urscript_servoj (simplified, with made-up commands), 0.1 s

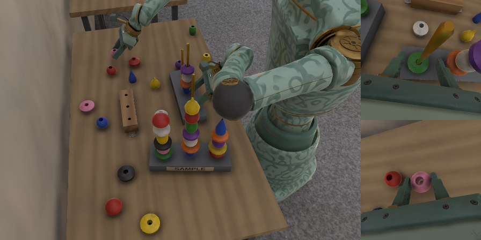R joints 99 27 -118 60 82 -33 52, 755 -228 51, 64 10 -77, 16 -99 0, 41. L joints 102 25 -115 135 73 -111 156, 443 91 96, 64 2 -77, 3 -100 0, 66. Torso joints 245. Base. Camera 530 777 826, -3 -62 -78, -100 6 0
right: servoj([1.7215, 0.4643, -2.0534, 1.0415, 1.4330, -0.5794, 0.9034])
right: rq_move(160)
left: servoj([1.7886, 0.4286, -2.0148, 2.3476, 1.2664, -1.9341, 2.7244])
left: rq_move(103)
set_torso([0.245])
set_base([0.000, 0.000, 0.0000])

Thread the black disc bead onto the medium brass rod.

right: servoj([1.8204, 0.5119, -2.0690, 1.2893, 1.2931, -0.7011, 1.1803])
right: rq_move(166)
left: servoj([1.8762, 0.5293, -1.9255, 2.3578, 1.3083, -1.8157, 2.4878])
left: rq_move(87)
set_base([0.000, 0.000, -0.0002])
